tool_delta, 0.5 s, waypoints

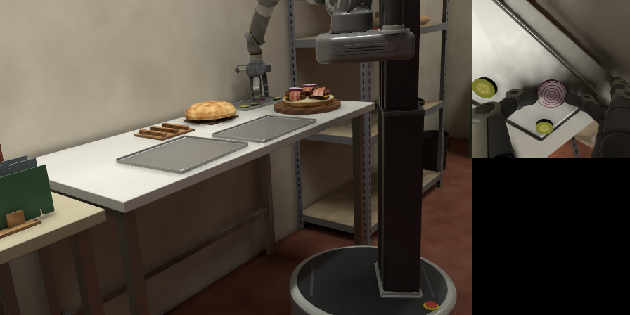R 75 389 2323, 0 100 -1, 12 1 99, 45, tips 0 -35 158, 30 112 167, 0 33 160, -30 111 167. Base. Camera 1252, -2 28 96, 100 8 0

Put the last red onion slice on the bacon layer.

R500500493500500500496t500501500i500501499m500498499r500503498 B500500500
